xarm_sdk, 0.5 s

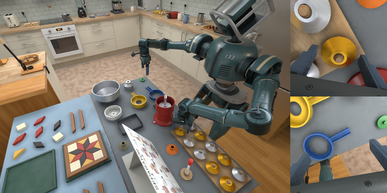R 400 -402 212, 1 0 -100, -20 -98 0, 110. L 431 101 43, 1 -1 -100, 71 -71 1, 77. Base. Camera 863 500 779, -35 -69 -64, -88 48 -4
right.set_servo_cartesian([400.2, -402.1, 211.8, 179.9, -0.4, -11.3])
right.set_gripper_position(850)
left.set_servo_cartesian([430.5, 100.7, 43.2, 179.4, 0.1, 45.2])
left.set_gripper_position(593)
base.move(0.0, 0.0, 0.0)

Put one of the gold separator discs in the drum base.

right.set_servo_cartesian([400.4, -402.3, 211.7, 179.9, -0.4, -11.3])
left.set_servo_cartesian([430.2, 100.4, 38.3, 179.3, 0.1, 45.2])
left.set_gripper_position(439)
base.move(-0.2, 0.0, 0.0)
